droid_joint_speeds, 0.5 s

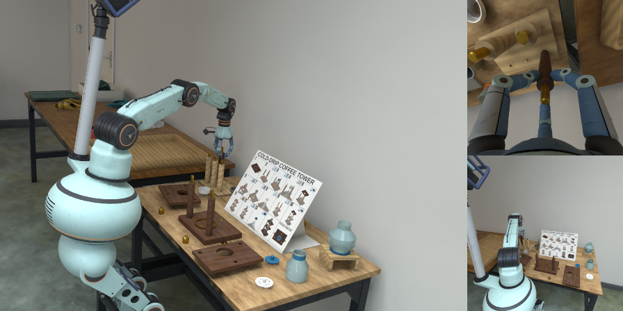R joints -26 60 43 -4 68 -15, 600 301 153, 1 0 -100, 75 67 1, 20, tips 0 -18 146, 16 9 146, -16 9 146. Torso joints 248. Base. Camera -547 -1575 839, 52 80 -30, 85 -52 9

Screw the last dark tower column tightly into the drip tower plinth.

[-0.01, -0.11, -0.05, 0.00, 0.17, -0.05, 0.96, 0.000, -0.009, 0.009, 0.009, 0.005, 0.013, -0.008, 0.005, 0.012, 0.000, 0.000, 0.000, 0.000]
